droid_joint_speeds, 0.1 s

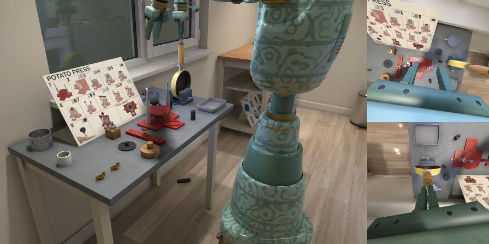R joints 87 5 -82 57 119 -113 75, 552 -29 1113, 0 0 -100, -25 97 0, 5. L joints 95 46 -92 101 -132 93 27, 536 222 1145, 34 -2 -94, -5 -100 0, 46. Torso joints 456. Base. Camera -236 1191 1312, 48 -77 -42, -84 -54 1

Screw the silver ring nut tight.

[0.15, 0.01, -0.30, 0.02, 0.16, 0.24, 1.95, 1.00, 0.00, 0.01, 0.00, 0.01, 0.00, 0.00, 0.00, 0.58, 0.000, 0.000, 0.000, 0.00]
